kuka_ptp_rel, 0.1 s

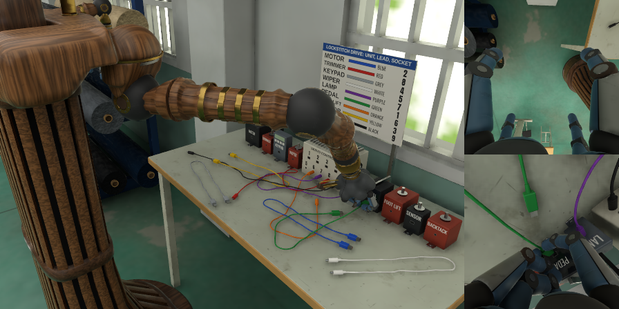R joints 67 95 -126 95 67 -32 48, 735 -543 838, 46 -3 -89, 89 -5 46, 0, tips 0 33 125, 14 0 168, 0 -29 68, -14 0 167. L joints 107 95 -76 115 100 -100 142, 400 649 1162, 0 0 -100, 67 -74 0, 195, tips 0 110 179, 110 0 179, 0 -110 179, -110 0 179. Torso joints 342. Base. Camera -351 -1149 1640, 57 69 -45, 77 -64 -2

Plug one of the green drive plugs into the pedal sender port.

R: PTP_REL {A1 -0.17, A2 0.54, A3 -0.17, A4 0.03, A5 0.46, A6 0.51, A7 0.08}
L: PTP_REL {A1 -0.04, A2 0.25, A3 0.32, A4 -0.16, A5 0.35, A6 -0.20, A7 -0.03}
SET_torso({t1 -3.9})
